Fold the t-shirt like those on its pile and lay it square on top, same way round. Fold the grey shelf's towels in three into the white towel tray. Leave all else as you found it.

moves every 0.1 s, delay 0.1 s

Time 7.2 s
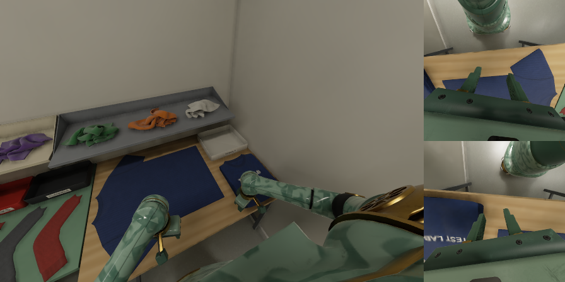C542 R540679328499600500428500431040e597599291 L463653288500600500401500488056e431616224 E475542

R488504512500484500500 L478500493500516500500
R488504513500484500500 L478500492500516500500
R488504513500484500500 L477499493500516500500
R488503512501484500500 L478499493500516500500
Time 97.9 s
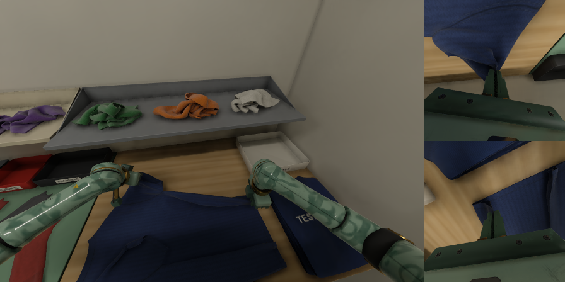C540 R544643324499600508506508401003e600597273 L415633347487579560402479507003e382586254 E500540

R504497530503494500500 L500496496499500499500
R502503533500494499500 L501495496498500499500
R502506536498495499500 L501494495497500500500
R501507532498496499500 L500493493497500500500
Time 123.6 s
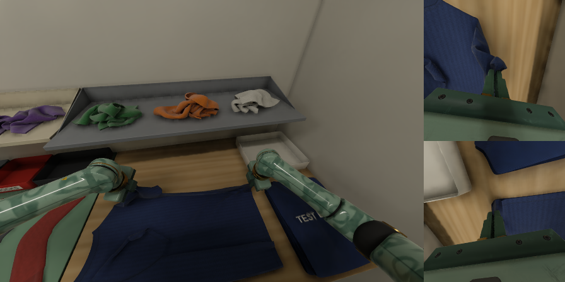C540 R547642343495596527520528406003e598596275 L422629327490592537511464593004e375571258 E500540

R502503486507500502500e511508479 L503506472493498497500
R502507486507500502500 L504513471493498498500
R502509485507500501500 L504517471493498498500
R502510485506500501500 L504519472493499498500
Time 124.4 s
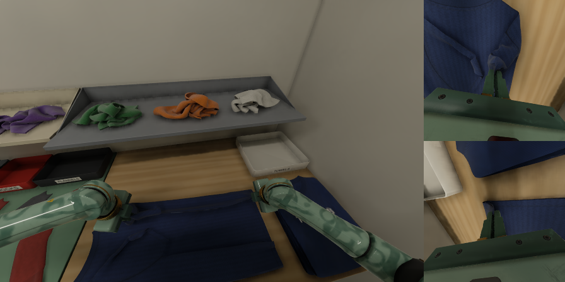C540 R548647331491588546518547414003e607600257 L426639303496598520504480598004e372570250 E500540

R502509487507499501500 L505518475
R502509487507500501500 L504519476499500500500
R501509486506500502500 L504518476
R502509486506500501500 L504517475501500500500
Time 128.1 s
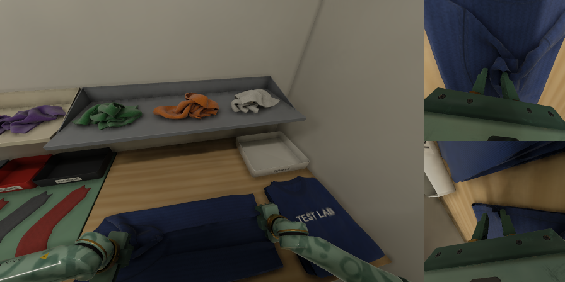C540 R551654318487578562516563424026e614600240 L431654279497599517504483599030e371574242 E500540

R502492493493500499500 L505497487494500499500
R502493492492500498500 L505496486494499499500
R501492492492500498500 L505495486494498499500
R501492493492500498500 L504494488495498499500
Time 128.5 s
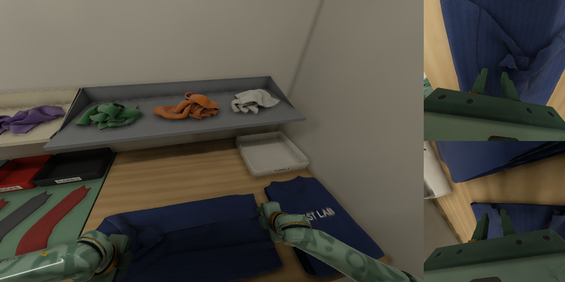C540 R551651315488583555517556419026e615599242 L432653274498600509503492600030e371574242 E500540

R502493493492500498500 L504493491496498499500
R501493493491500498500 L504492495497498499500
R501494493489500498500 L504491499498499499500
R501493494489500498500 L504490502499498500500
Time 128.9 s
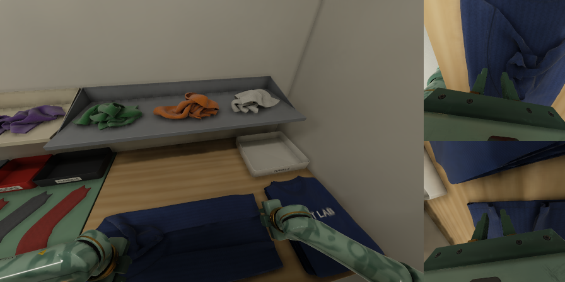C540 R552648311491590543519543412026e615598245 L435650270500600501500499600030e371573242 E500540

R502494494489500498500 L504490503
R501495495491500498500 L504492503500498500500
R501496497494500499500 L503494503
R500498498497500499500 L501496502
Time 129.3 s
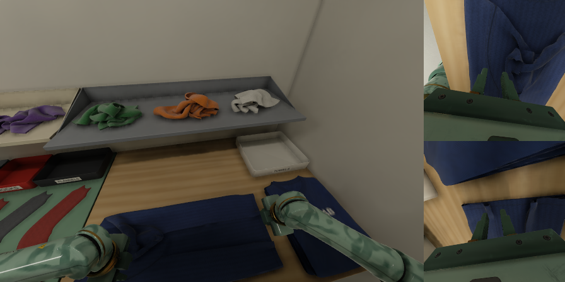C540 R553645309494595530520530407026e614598251 L436646271500600500498500600030e372573244 E500540

hold
hold
hold
hold
R499500501 B500500498
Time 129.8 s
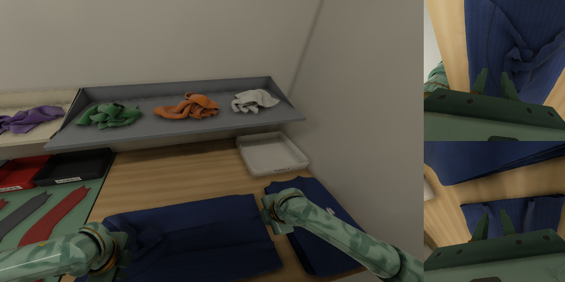C540 R553645309495596526520526406026e614598252 L437645271500600500497500600030e372573244 E500540

R497500502 B499500496
R496500502500499500500 B499500495
R496500503500498500500 B499500494
R495500504 B499500491
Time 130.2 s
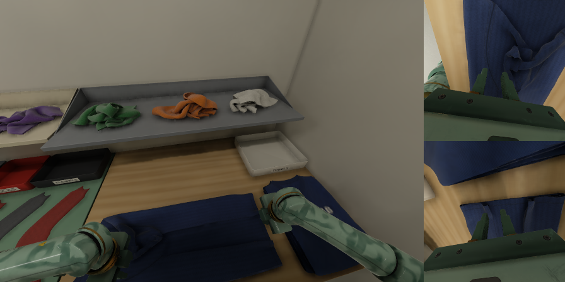C540 R552645309495596526521526406026e613598253 L437645271500600500497500600030e372573244 E500540

R493499505500498501500 B498500489
R492499506500498501500 B498499488
R491500506500497500500 B498499487
R490500507500497500500 B498500485
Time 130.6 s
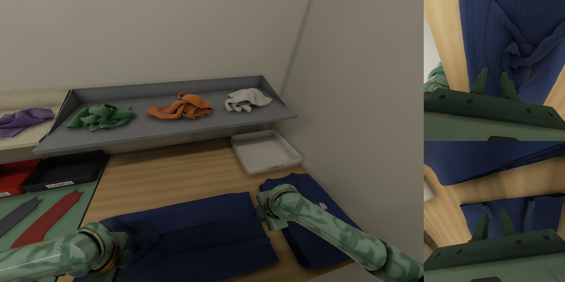C540 R549645311494597525523526406026e611599255 L437645271500600500497500600030e372573244 E500540

R489499508500497500500 B497500484
R488499508500497500500 B497500482
R487500508500496500500 B497500481
R487500508500496500500 B497499480
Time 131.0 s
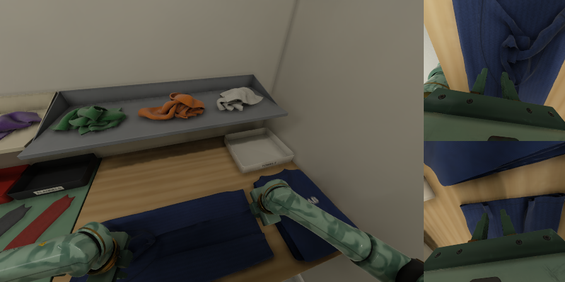C540 R543645315492597525528526408026e606601260 L437645271500600500497500600030e372573244 E500540

R486499509500496500500 B496499479
R485499509500496500500 B496500478
R484500509500495500500 B496500478
R483500509500495500500 B496499477
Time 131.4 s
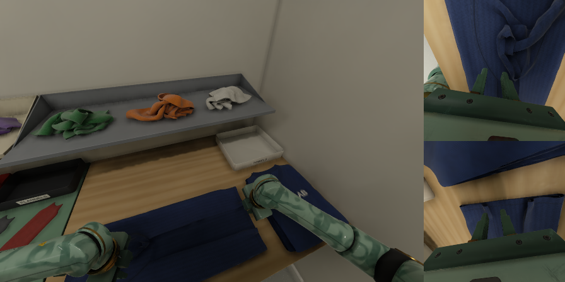C540 R538645319491597524534526409026e601602263 L436645271500600500497500600030e371573244 E500540

R483499509501495500500 B496499476
R483499508501496500500 B496500476
R482500508500496500500 B496500476
R481499509500495500500 B496500475
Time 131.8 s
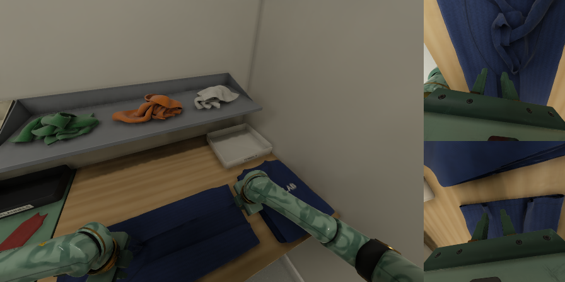C540 R529645323490597524541526412026e594603269 L436645271500600500497500600030e371573243 E500540

R482499508500495500500 B496499475
R482500507500495501500 B496499475
R482500507500495501500e483502507 B496499476
R482499507500495500500 B496500476
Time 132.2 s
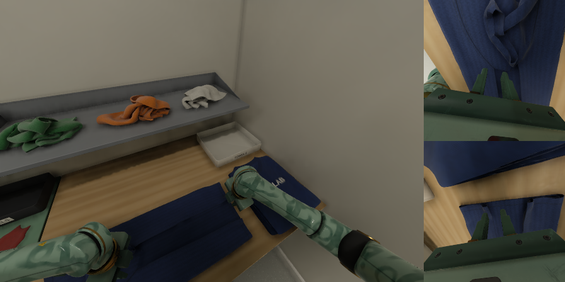C540 R523645326488597523546526415026e588603273 L437645271500600500497500600030e372573244 E500540

R482499506500496500500 B496500477
R483500506501496500500 B496500477
R483499506501496500500 B497499478
R484499504500496500500 B497499479
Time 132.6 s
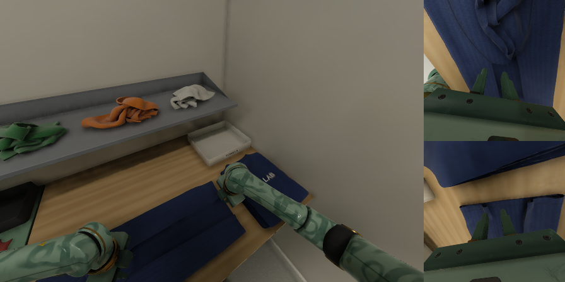C540 R515645329486597522552526418026e581603276 L437645271500600500497500600030e372573244 E500540

R484500504500496500500 B497500480
R485499504500496500500 B497500481
R486499503500496500500 B497500482
R487500503500497501500 B497500483
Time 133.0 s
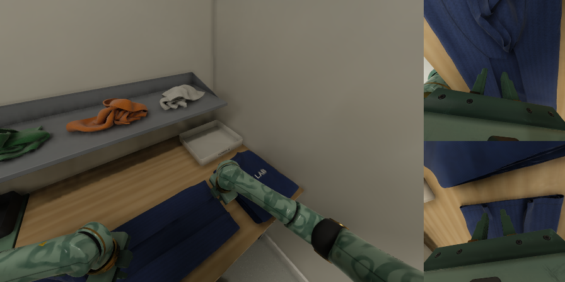C540 R508645331486597521557526422026e575602279 L437645271500600500497500600030e372573244 E500540

R489500503500497501500 B497500484
R489499502 B498499486
R491499501500498500500 B498499488
R492499501500498500500 B498500490
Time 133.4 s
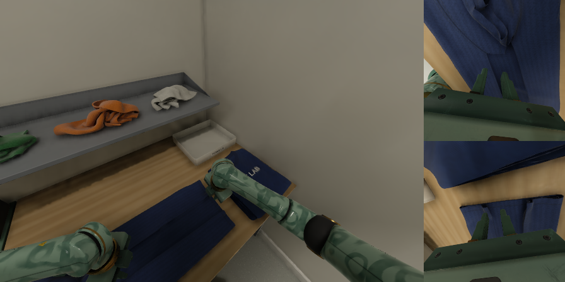C540 R502645332484597520560526424026e571602281 L437645271500600500497500600030e372573244 E500540

R493500501500498500500 B498500492
R494500501 B499500493
R496499501501499500500 B499500494
R498499501 L501500500
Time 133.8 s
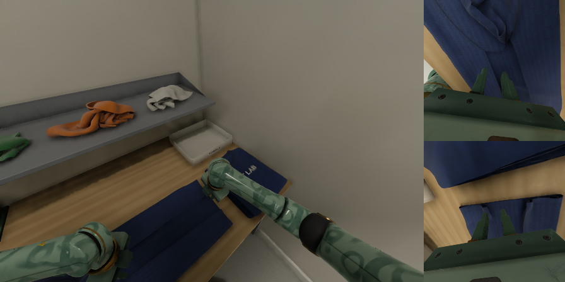C540 R500645333483597520562526426026e568601282 L437645271500600500497500600030e372573244 E500540

B500500498
hold
R500500500
hold
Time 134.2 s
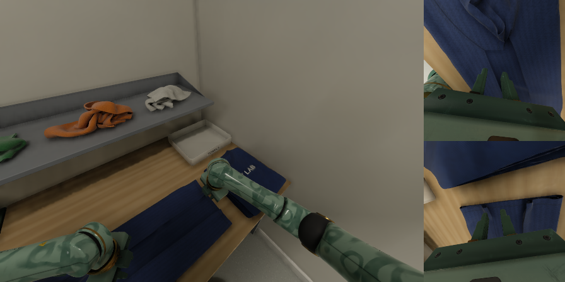C540 R499645333483596520562526426026e568601282 L437645271500600500497500600030e372573244 E500540

hold
R500500499500501500510 L501500501500500500506
R503500496499504500500 L503500508500503500500
R505500493497507500500 L506499517500506500500
R508501490495511500500 L508499526500508500500
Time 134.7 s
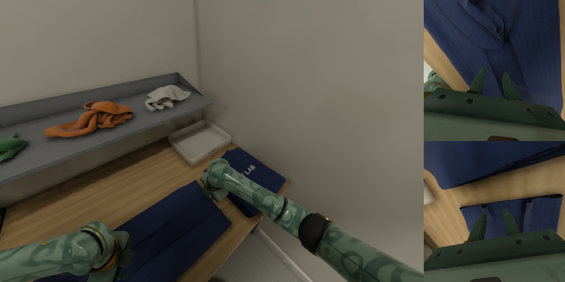C540 R499645332484597520560526425036e568601281 L437645273500600500498500600036e372574245 E500540

R509501487494514501500 L510499532500510500500
R509502486494515501500 L512500533500511500500
R509501487494515500500 L513500532500511500500
R509502487494515500500 L513500532501511500500
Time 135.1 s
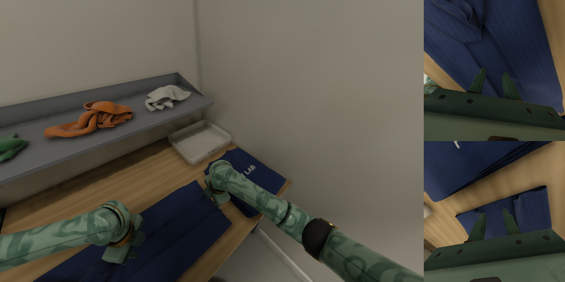C540 R503645327486598515545520413036e570603279 L441645285500600500512500599036e377579253 E500540

R508502488494515500500 L513499532501511500500
R508502488494515500500 L513499531500510500500
R507502489494515500500 L514500530500510500500
R506502490494515500500 L515500530501511500500
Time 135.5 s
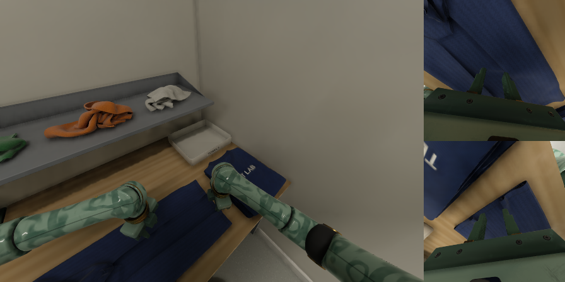C540 R507646322489599509524512404036e571605276 L447645299500600500528500596036e385583263 E500540

R506503490494515500500 L516500529501511500500
R506503491494515500500 L516500528500511500500
R505502492494516500500 L517500527500510500500
R505502493496516500500 L517500527500509500500
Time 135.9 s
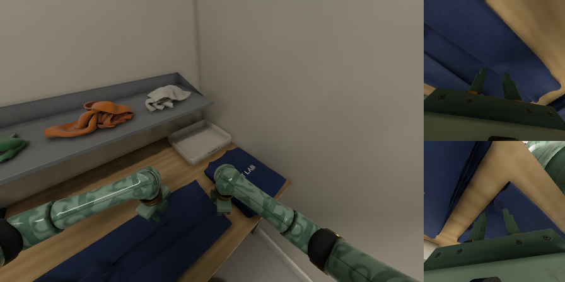C540 R509648318490599503501503400036e572606274 L453645312500600499544501590036e393586272 E500540

R505503494497516500500 L517501526499508501500
R505503494497515499500 L517502526499507501500
R504503494497515499500e498504494 L518503525499507501500
R504503494497516499500 L518504525499507501500
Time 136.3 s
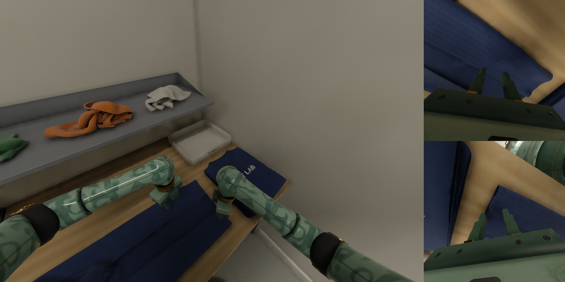C540 R511649315491600500477497403036e573607272 L460646324499600498554503584036e404587281 E500540

R504504494497516499500 L518504525499507501500
R504504495497516499500 L519505524499507502500
R503504496497516499500 L519506524500507502500
R503504496497516499500 L519507524500507501500
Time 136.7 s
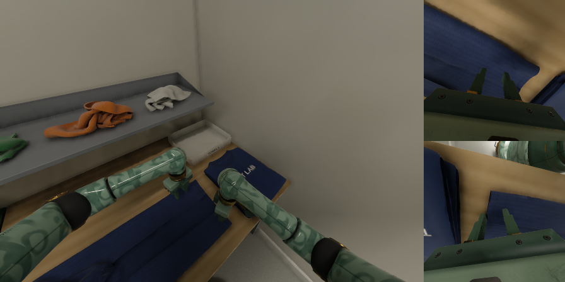C540 R513650313492600497455494411036e573609270 L468648335496600495563506577036e417587289 E500540

R503505495497515499500 L519507524499507501500
R502505496497515499500 L520508523499507501500
R502504497497515499500 L520508522500507501500
R501503498498512499500 L516506517500505501500
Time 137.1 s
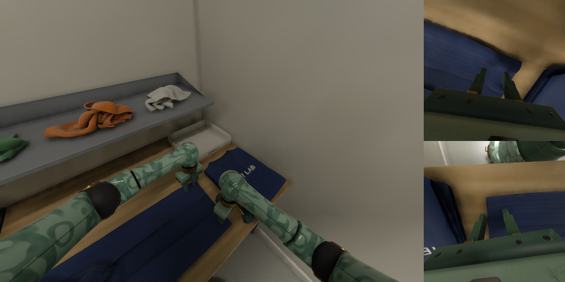C540 R514653311492600494435491424036e573610268 L477652345494600493571509570036e434585295 E500540

R501502499499509499500 L511504512500503501500
R500501499 L505502505
R500500499500501500500 L502500502501501500500
R499500499 L500500500
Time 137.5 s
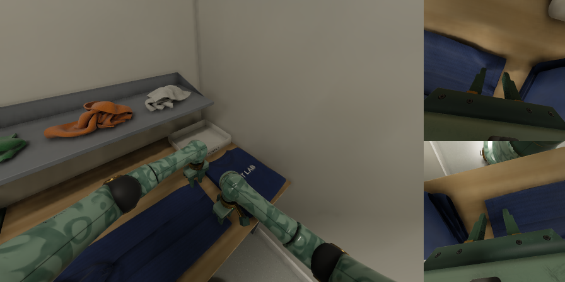C540 R514654311492599493425490434036e572610267 L481654350492599493574511566036e445582297 E500540

hold
hold
R500502500 L500502500
R500504500 L500505500
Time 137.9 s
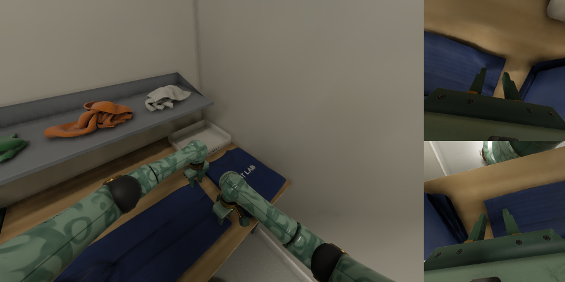C540 R514654311492599493425490434036e572610267 L482654350492599493575510565036e445583297 E500540

R500507500 L500507500
R500508500 L500508500
R499508500 L501509500
R499508500 L501509500
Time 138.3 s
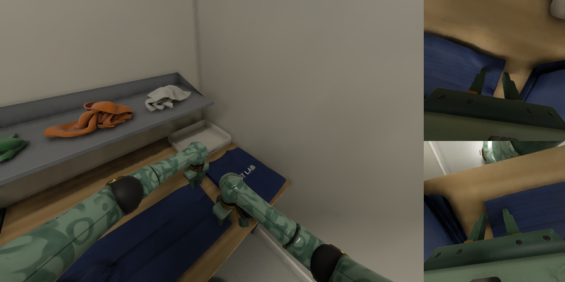C540 R514657311492599493425490434036e572611267 L482657350492599493575510566036e447583296 E500540

R500506500 L500507500
R500504500 L500505500
R500502500
hold
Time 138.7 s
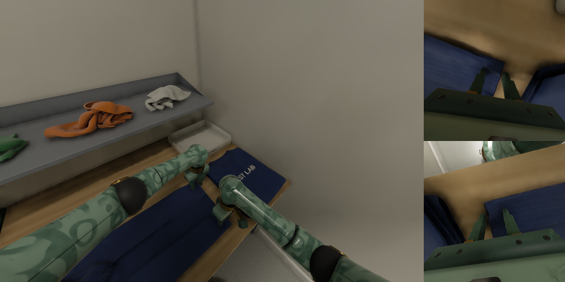C540 R514659311492599493425490434036e572611267 L482660351492599493575510566036e449583296 E500540

hold
hold
R500502500500500500490 L500501500500500500464
R500502500500500500490
R500502500499500500490
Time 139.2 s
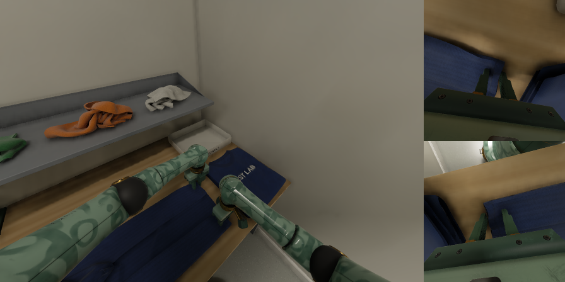C540 R514659312492599494425490434027e572611267 L482660351492599493575511565010e450583296 E500540

R500502500499500500490
R500502500500500500490
R501502500500500500491
R502502500500500499492
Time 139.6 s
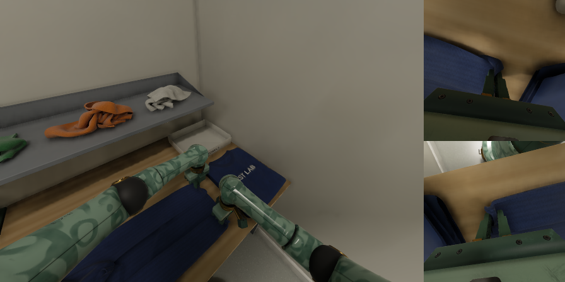C540 R514659312491599493426489434010e572611267 L482660351492599493575510566004e450583296 E500540

R502503500500500499495
R501503500
Re498502497
hold
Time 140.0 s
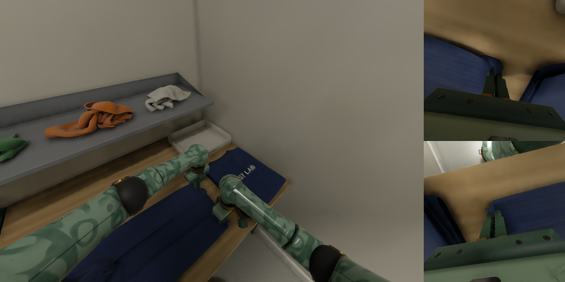C540 R514659312492599493425489434005e572611267 L482660351492599493575510566004e450583296 E500540

hold
R501503500500500499490
hold
hold
hold
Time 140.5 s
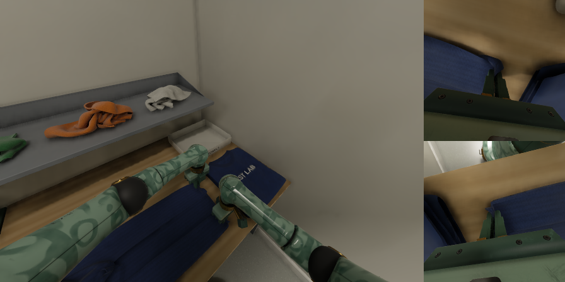C540 R514659312492599493425490434005e571611266 L482660351492599493575510566004e450583296 E500540

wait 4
R501495499501500499500 L499493499500500499500
R500487499502500498500 L499485499501500498500
R499478500502500498500 L499476499502500497500
R500471500502500497500 L500470499502500497500
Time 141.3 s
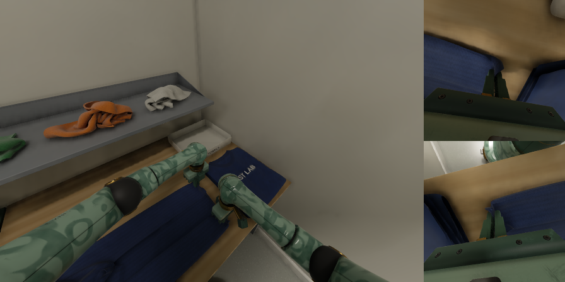C540 R514655311494600495425492434004e571611266 L482656350494600495575508566004e446584296 E500540

R501468501503500496500 L501467500503500496500
R502469502504500495500e505488519 L502468502504500496500
R503469504504500495500e513478530 L503468503504500495500
R505468505504500495500e518469537 L504468504504500494500
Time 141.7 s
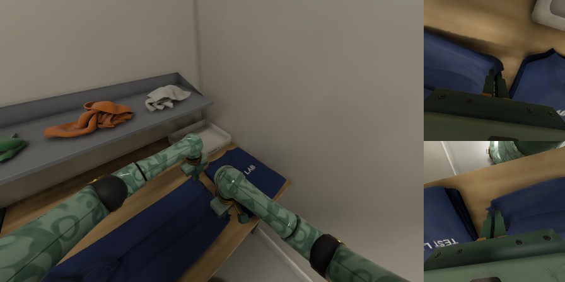C540 R514642312499600500425500434004e572608272 L482642351499600500575500566004e436582297 E500540

R507468506504500494500e519462540 L506468505504500494500
R508468506504500494500e517457539 L507468506505500495500
R509468507504500494500e515453536 L507468507505500495500
R509468507504501495500e511452532 L508469507504500494500
